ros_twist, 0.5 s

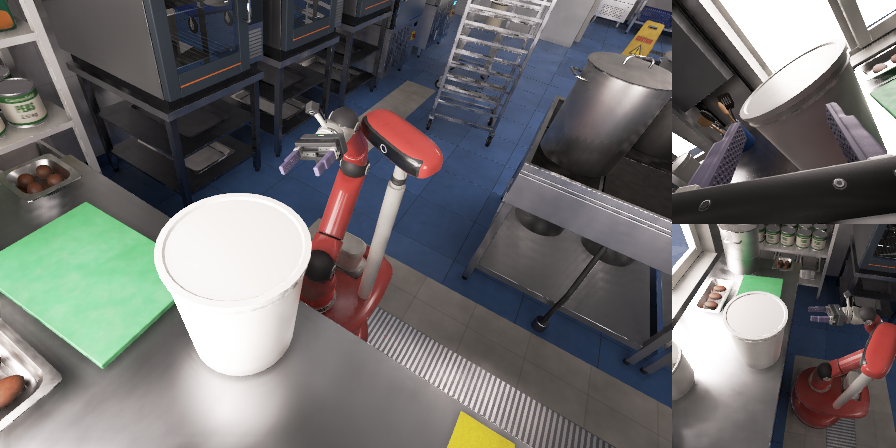R 241 22 325, 99 12 -3, 10 -92 -37, 80. Camera 796 394 829, -64 -31 -70, -53 84 12

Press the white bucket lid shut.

finished: true
